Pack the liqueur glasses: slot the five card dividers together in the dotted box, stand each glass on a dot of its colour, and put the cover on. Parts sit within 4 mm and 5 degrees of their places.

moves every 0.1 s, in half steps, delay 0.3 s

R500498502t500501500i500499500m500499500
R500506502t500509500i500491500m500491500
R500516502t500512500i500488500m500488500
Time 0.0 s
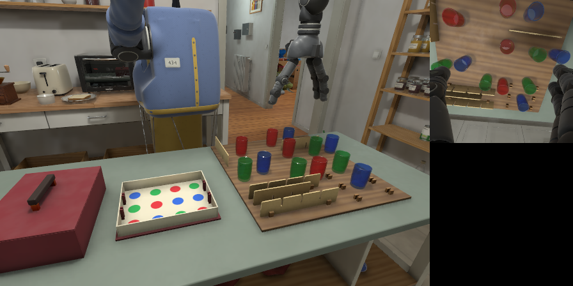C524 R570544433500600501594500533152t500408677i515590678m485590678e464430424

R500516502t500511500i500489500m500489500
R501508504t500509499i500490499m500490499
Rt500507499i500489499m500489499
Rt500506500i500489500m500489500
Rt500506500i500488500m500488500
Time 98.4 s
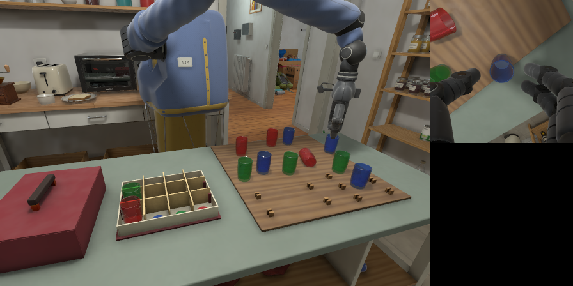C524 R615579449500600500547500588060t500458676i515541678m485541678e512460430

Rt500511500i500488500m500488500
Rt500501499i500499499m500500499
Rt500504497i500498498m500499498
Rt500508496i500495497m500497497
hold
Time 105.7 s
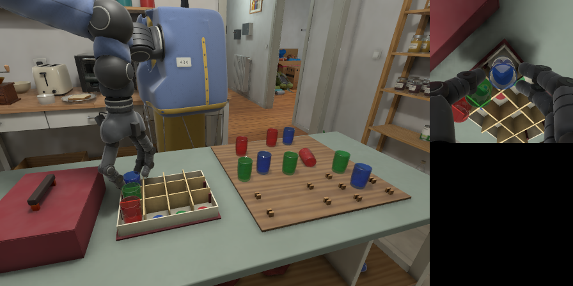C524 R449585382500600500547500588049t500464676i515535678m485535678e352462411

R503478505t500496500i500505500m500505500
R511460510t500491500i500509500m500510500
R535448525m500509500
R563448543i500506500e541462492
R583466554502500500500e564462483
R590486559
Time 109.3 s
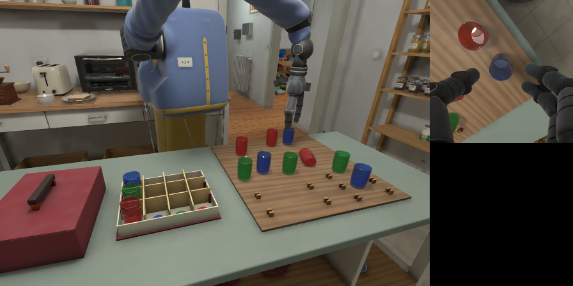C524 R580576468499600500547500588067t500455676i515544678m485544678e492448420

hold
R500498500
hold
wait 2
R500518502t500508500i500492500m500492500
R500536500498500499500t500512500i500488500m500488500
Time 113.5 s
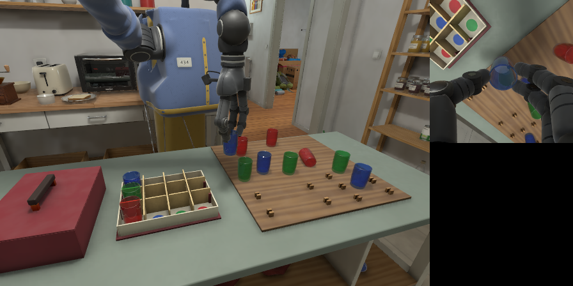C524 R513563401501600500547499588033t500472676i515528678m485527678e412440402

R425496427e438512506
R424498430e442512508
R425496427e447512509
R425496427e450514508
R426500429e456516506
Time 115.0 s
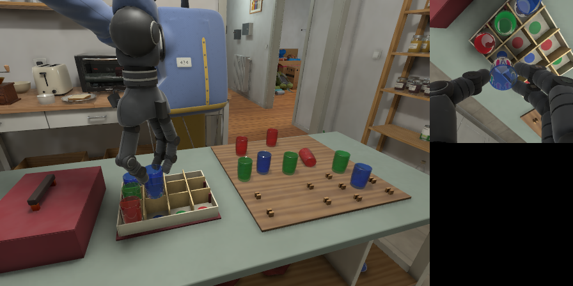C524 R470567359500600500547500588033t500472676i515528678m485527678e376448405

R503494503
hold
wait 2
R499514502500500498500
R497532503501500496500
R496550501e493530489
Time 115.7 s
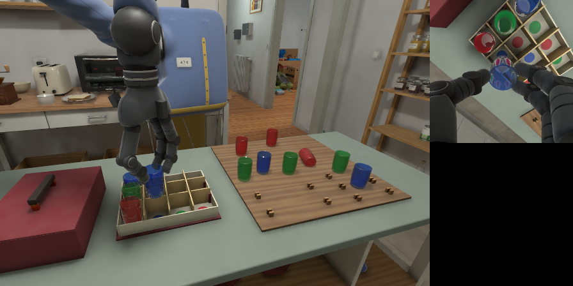C524 R470567359500600500547500588033t500472676i515528678m485527678e377448405

R499558502e501530485
R501554504
R503546503e494546483
R501532504e490548486
R499518502e489538490
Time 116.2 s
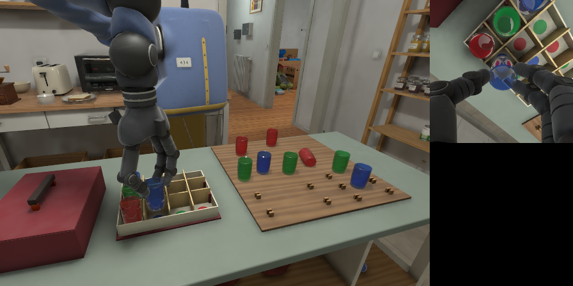C524 R469577359502600501547498588033t500472676i515528678m485527678e376454403

R500506502
hold
hold
Rt500504499i500496499m500497499
R500496502t500501500i500500501m500500501
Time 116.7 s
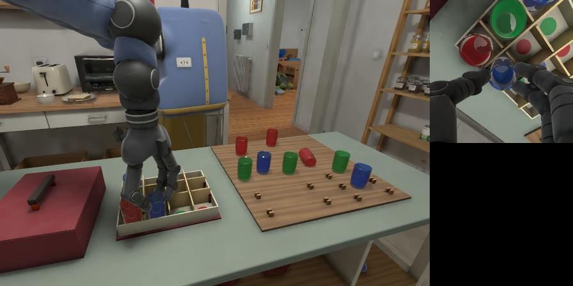C524 R469586359502600501547498588033t500472676i515528677m485527678e375462400

Rt500498500i500502500m500502500
Rt500497500i500503500m500503500
Rt500496500i500504500m500504500
Rt500494500i500506500m500506500
Ri500504500
R501492504t500495500i500503500m500504500
R503478505t500489500i500510500m500511500
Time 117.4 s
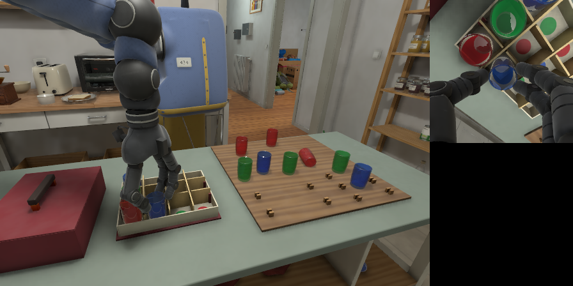C524 R469586359502600501547499588039t500469676i515531678m485530678e375462400

R509462512
R528448532
R548448554e521472503
R562464570e534478496
R570484578e543490490
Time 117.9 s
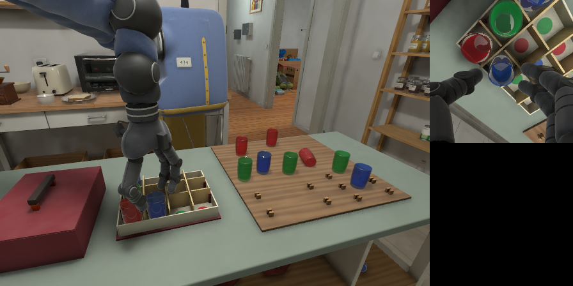C524 R470582360502600501547499588061t500457676i515541678m485541678e374460401

R572496579e548494487
R570500580e553494488
R571498582e553496488
R569496582e559498488
R570496580e563496489
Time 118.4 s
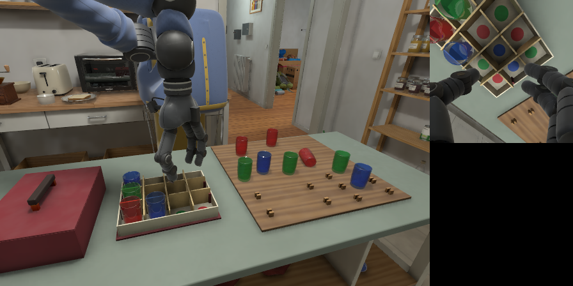C524 R486574378501600500547499588067t500455676i515544678m485544678e385454400

R570498580e568496490
R570498580e570498492
R570498580e570498494
R570498580e575498497
R570498580500500500500
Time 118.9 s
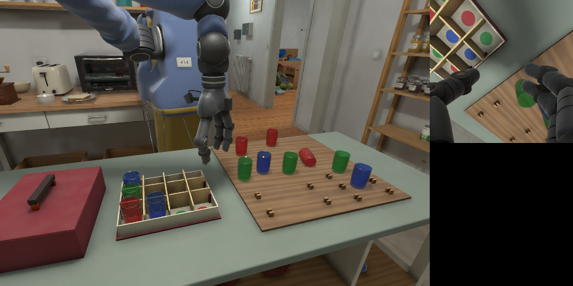C524 R505574399501600500547499588067t500455676i515544678m485544678e403451397

R570496580
R570498580
R570498580e584500507
R570498580e587496512
R571498582e588500514
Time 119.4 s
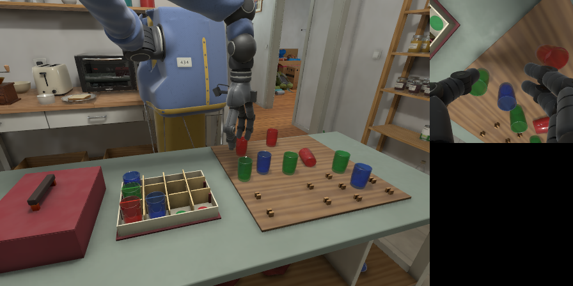C524 R524574421501600500547500588067t500455676i515544678m485544678e426449397

R571498582e588504516
R570498580e589506520
R568498580e588504524
R568500580500500500500e588508526
R563502574e583510528
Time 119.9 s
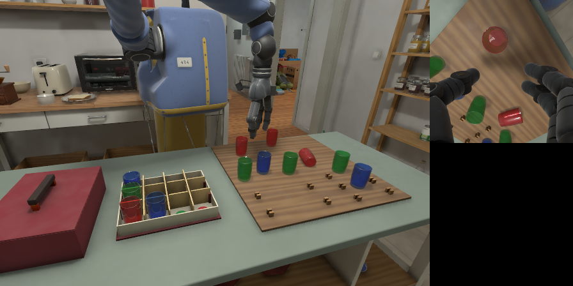C524 R543574442501600500547500588067t500455676i515544678m485544678e451448402

R548508554e560512519
R529510534502500500500e535512510
R512506516e513510501
hold
hold
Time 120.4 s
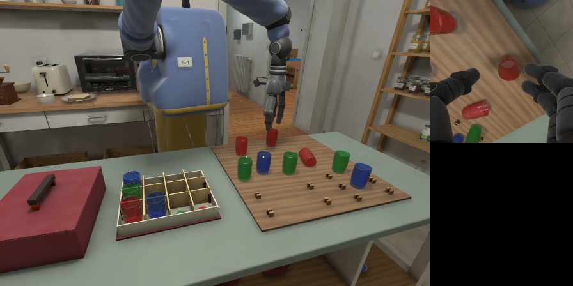C524 R560575461500600499547501588067t500455676i515544678m485544678e475449409

hold
R500502502t500501500i500499500m500499500
R500518502t500509500i500491500m500491500
R500532502t500512500i500488500m500488500
R502534501t500512500i500488500m500488500
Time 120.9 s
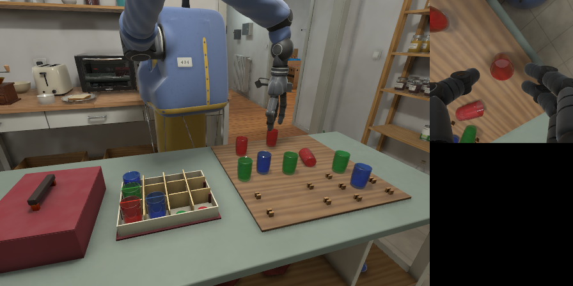C524 R562576463500600500547500588067t500455676i515544678m485544678e476450410

R501528504t500512500i500488500m500488500
R501514504t500511500i500488500m500488500
Rt500501500i500499500m500499500
Rt500502499i500498499m500500499
Rt500506497i500496498m500498498
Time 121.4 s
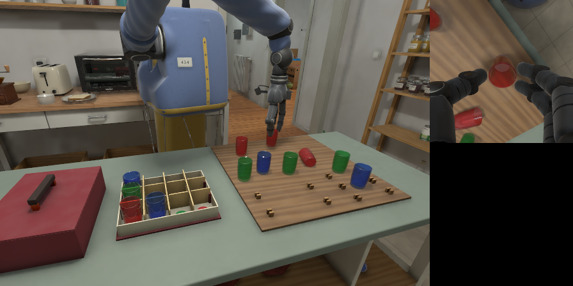C524 R562584463500600501547499588041t500468676i515531678m485531678e479455409

Rt500509497i500493498m500494498
hold
Rt500508498i500492498m500493499
Rm500494499
R500496502
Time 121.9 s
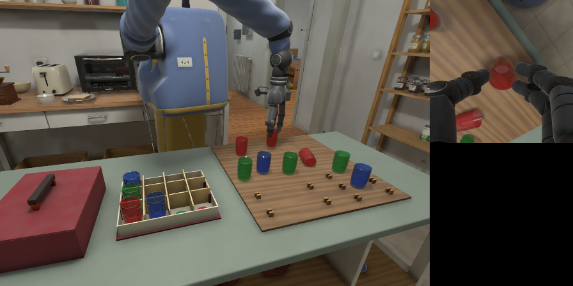C524 R562584463500600500547500588035t500471676i515529678m485528677e479455408

R500480502t500509498
R499460502
R495430497e476456510
R485410489e459444510
R464418469e436450499
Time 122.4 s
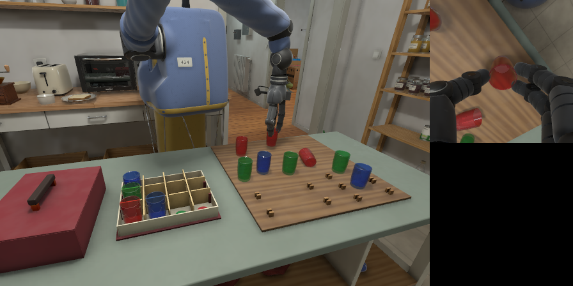C524 R562583463500600500547499588034t500471676i515529678m485527678e478455409

R445440451
R431468436500500502500
R426488429
R423496428e404502475
R424498430e403500480
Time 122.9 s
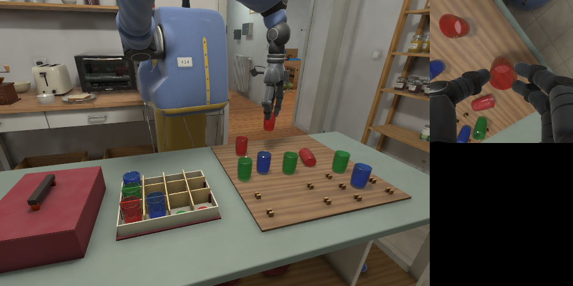C524 R554564456501600500547500588034t500472676i515529678m485527678e463442408

R424498432e403504482
R424498432e404508484
R424496430e405508488
R424496430e406510492
R424498430e406510495
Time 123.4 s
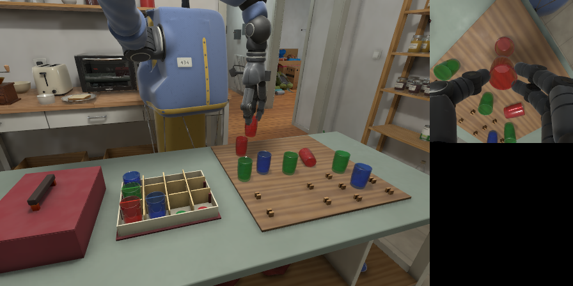C524 R533563436500600501547499588034t500472676i515529678m485527678e436442402

R424498430e410506503
R424496430e416480518
R424496430e421480521
R426494429e421498515
R424498430e420514509
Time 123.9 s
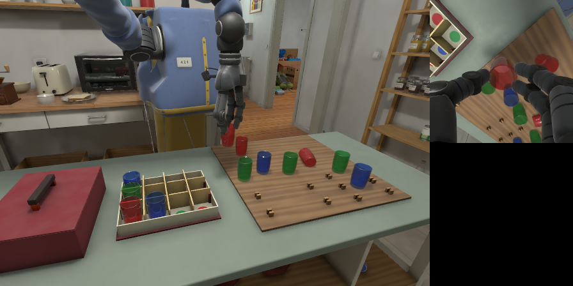C524 R512563416500600501547499588034t500472676i515529678m485527678e410444400

R424498430e424516510
R424496430e429516511
R424496430e433518512
R424498430e437518513
R424500432e443520511
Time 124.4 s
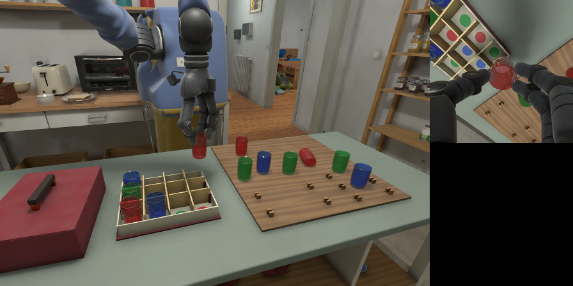C524 R491563396501600501547499588034t500472676i515529678m485527678e387443404

R431504436e451520510
R450514454e468520503
R471518474
R489512490
hold
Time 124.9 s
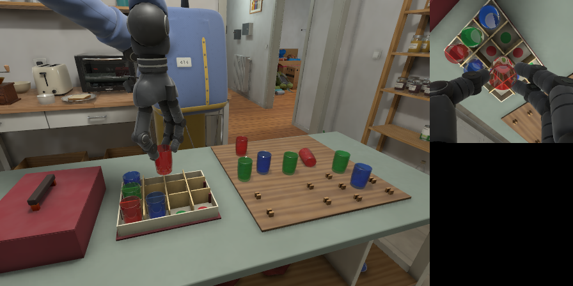C524 R470564376501600501547499588034t500472676i515529678m485527678e370448408

hold
R501494504
hold
hold
R500514502
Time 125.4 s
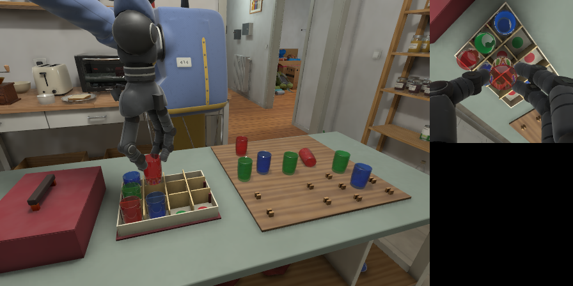C524 R466567372500600500547499588034t500472676i515529678m485527678e368450408

R500534502501500498500
R500550502
R500556502e503530485
R500554502e505526486
R501546504
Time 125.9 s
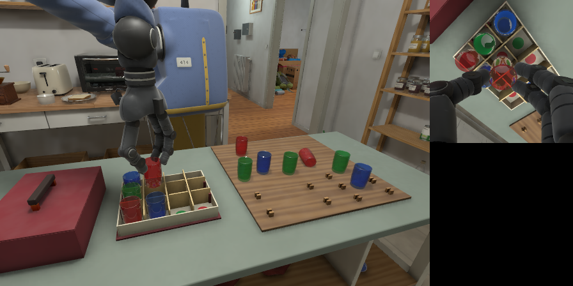C524 R466570372501600501547499588034t500472676i515529678m485527678e368452407

R501532504
R500518502
hold
R501498504
R501498504
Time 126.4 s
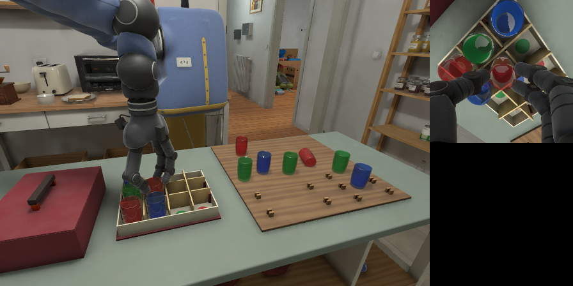C524 R466584372501600501547498588034t500472676i515529678m485527678e369458404

hold
Rt500506499i500494499m500495499
Rt500502500i500498500m500498500
R500500502t500499500i500501500m500501500
Rt500498500i500502500m500502500
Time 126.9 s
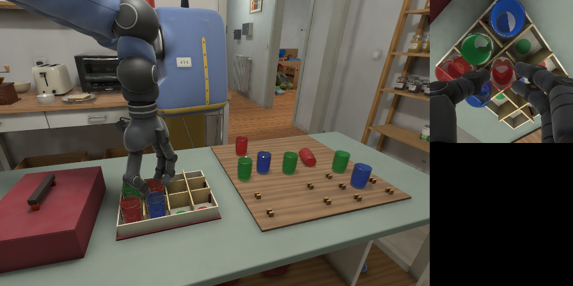C524 R466585372501600501547498588034t500472676i515529678m485527678e369459403

Rt500497500i500504500m500504500
Rt500496500i500504500m500505500
Rt500494500i500505500m500506500
Rt500494500
R503492503t500494500i500504500m500505500
R505476505t500490500i500510500m500510500
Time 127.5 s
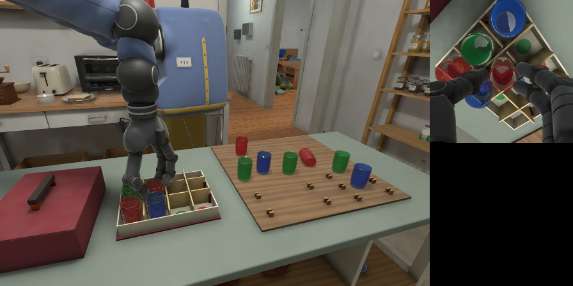C524 R466586372501600501547498588041t500468676i515532678m485531678e369459403

R518458508
R547446518e534470498
R578450525e561466490
R598470530i500501500e580478481
R604490533e589490477
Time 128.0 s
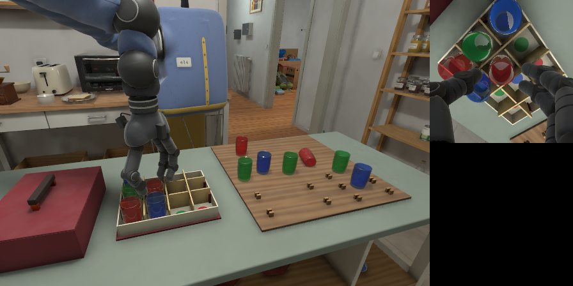C524 R467581373502600501547498588062t500457677i515542678m485541678e369457404

R604496533e591496478
R604496533e592498480
R605496535e592502482
R605498535e595502486
R607498534e596502490
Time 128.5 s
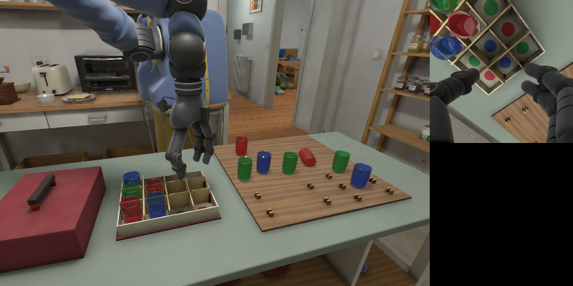C524 R492575380501600501547499588067t500455677i515544678m485544678e392451400

R607496534e597504493
R605496535e596506498
R604498533e597508502
R604498533e597510504
R605498535e598510508
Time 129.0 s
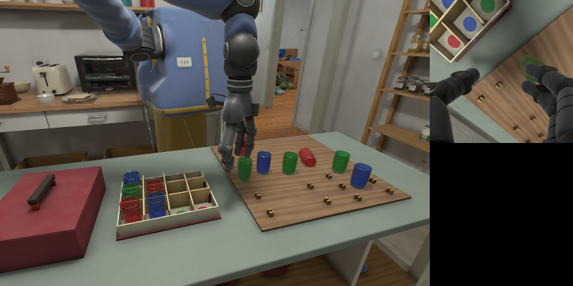C524 R521575389500600501547499588067t500454677i515544678m485544678e419449397

R604498533
R604496533498500500500
R605496535
R605498535e598514524
R604498533e595512529
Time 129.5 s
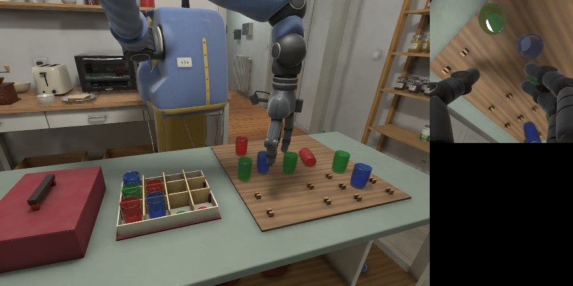C524 R550575397500600501547499588067t500454677i515544678m485544678e447451400

R605496535e599514534
R605498535e599518538
R604498533e596520541
R604500533e595522545
R596504531e589524547
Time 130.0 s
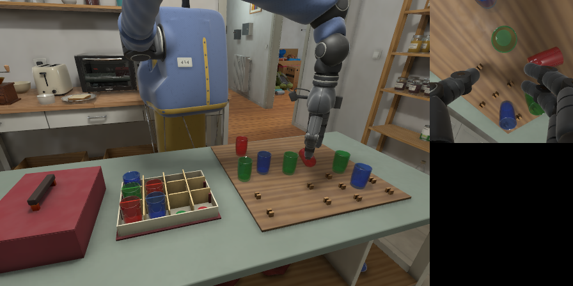C524 R578575406499600501548499588067t500454677i515544678m485544678e475453408

R570508525
R541508515
R516504507
hold
hold
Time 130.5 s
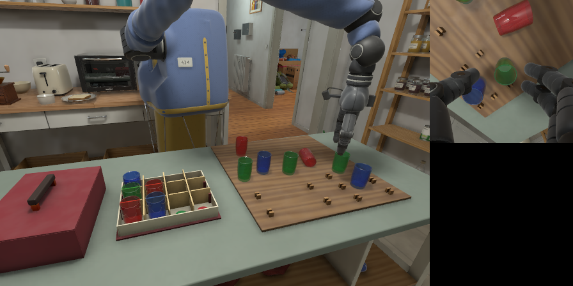C524 R604576414499600501548500588067t500454677i515544678m485544678e499458420

hold
hold
hold
hold
R498498500
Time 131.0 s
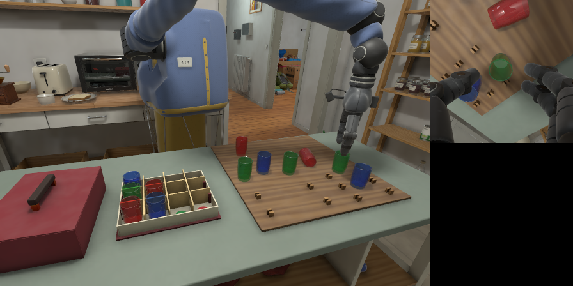C524 R606577414500600500547500588067t500454677i515544678m485544678e501459421

hold
R499498502
hold
Rt500502500i500498500m500498500
R500510500t500510500i500490500m500490500
R500528498t500512500i500488500m500488500
R501534498t500512500i500488500m500488500
R502528500t500512500i500488500m500488500
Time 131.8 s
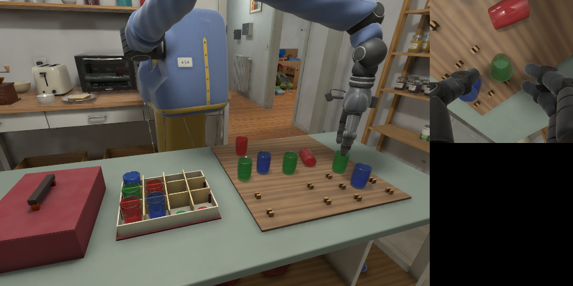C524 R606577414500600500547500588067t500455677i515544678m485544678e500459421

R499516504t500512500i500488500m500488500
R499506504t500502500i500498500m500499500
Rt500504498i500498499m500499499
Rt500508497i500496498m500496498
Rt500509497i500494498m500494498
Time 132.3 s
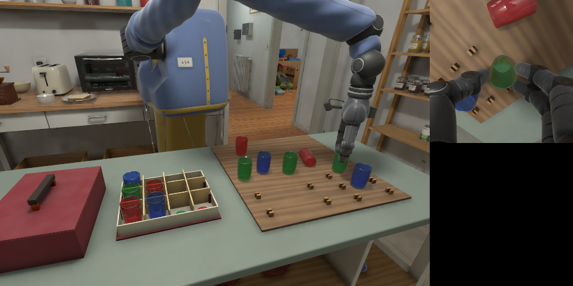C524 R606584414500600501548500588035t500470677i515529679m485528678e501464419

R499500502498500500500t500510497i500492498m500492498
hold
hold
R500480502
R499456502
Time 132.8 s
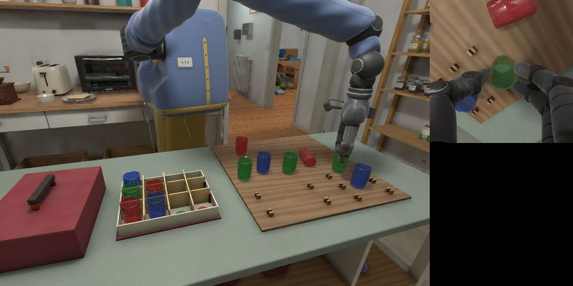C524 R606584414500600500548500588035t500471676i515528678m485528678e501464419

R492426500e488458509
R479408499e473444506
R449414494e448446490
R421440488e426458472
R403468480e410472460
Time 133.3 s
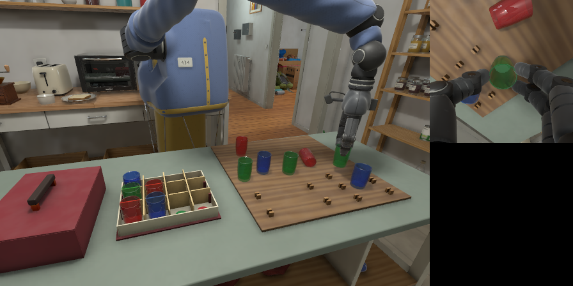C524 R605576413500600500547500588034t500471676i515528678m485528678e500458420

R395488480e405484455
R393496480e404490457
R393498484e407494462
R395498484e406496467
R395498482e405494471
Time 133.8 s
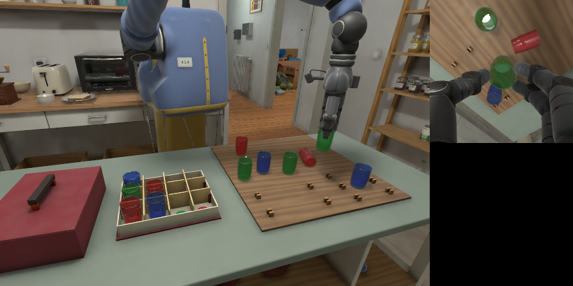C524 R584562409501600499547500588034t500471676i515528678m485528678e478446412

R393498480e403496474
R393498482e402498478
R395498484e403500482
R395498482e402500486
R395498482e401502491
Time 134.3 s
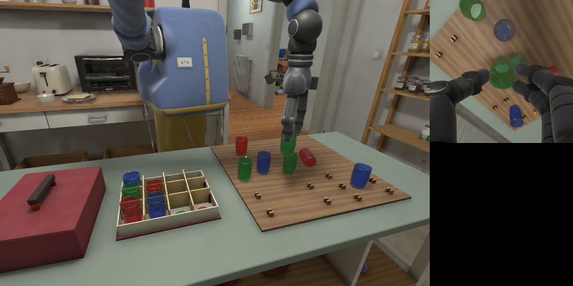C524 R555562403501600499547500588034t500471676i515528678m485528678e450444403

R395498482e400502495
R395496482e397504498
R395496482e400506501
R395498482e400508505
R395496482e399510509
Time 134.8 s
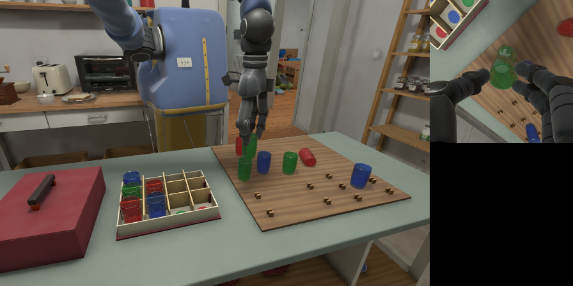C524 R525563398501600500547500588034t500471676i515528678m485528678e421443400

R395498484e398512514
R395498484e399512518
R395496482e400516520
R393496482e401520523
R395500482e404522527
